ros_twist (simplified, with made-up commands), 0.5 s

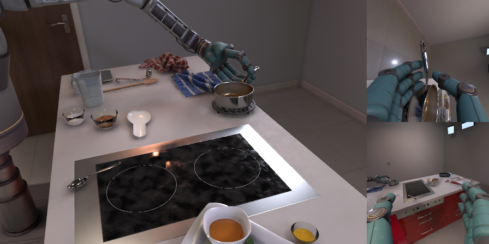R 616 6 380, 21 97 -13, 97 -22 -7, 202, tips 0 -119 232, 37 116 235, 0 116 235, -37 116 235. L 21 1214 97, 68 65 -36, 40 9 91, 25, tips 0 28 232, 37 -26 234, 0 -25 235, -37 -26 235. Camera 1324 769 633, -87 9 -49, 13 99 -6

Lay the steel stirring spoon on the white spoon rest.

right_twist: {linear: {x: 0.000, y: 0.000, z: 0.000}, angular: {x: 0.00, y: 0.00, z: 0.00}}
right_gripper: {position: 0.202}
right_thumb: {thumb_x: 0.000, thumb_y: 0.000, thumb_z: 0.000}
right_index: {index_x: 0.000, index_y: 0.000, index_z: 0.000}
right_middle: {middle_x: 0.000, middle_y: 0.000, middle_z: 0.000}
right_ring: {ring_x: 0.000, ring_y: 0.000, ring_z: 0.000}
left_twist: {linear: {x: -0.005, y: -0.008, z: 0.001}, angular: {x: 0.00, y: 0.00, z: 0.00}}
left_gripper: {position: 0.034}
left_thumb: {thumb_x: 0.000, thumb_y: 0.011, thumb_z: 0.000}
left_index: {index_x: 0.000, index_y: -0.011, index_z: 0.002}
left_middle: {middle_x: 0.000, middle_y: -0.011, middle_z: 0.000}
left_ring: {ring_x: 0.000, ring_y: -0.012, ring_z: -0.001}
